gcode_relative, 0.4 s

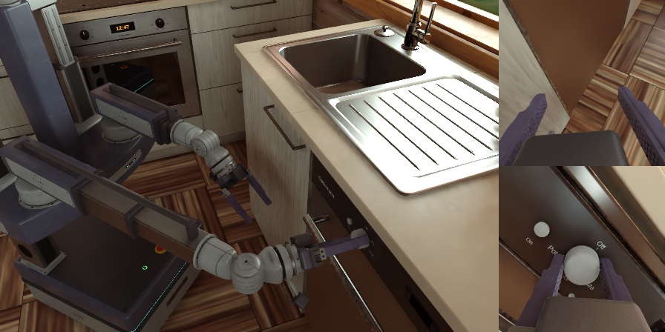R 924 -86 789, 71 71 0, 52 -52 67, 39. L 624 54 628, 72 -15 -68, -20 -98 0, 80. Camera 1005 -669 1437, -38 69 -62, 89 45 -5

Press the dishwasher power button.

T1 G91 G1 X-0.1 Y0.7 Z0.5 A37.3 B30.9 C10.8 S29.2
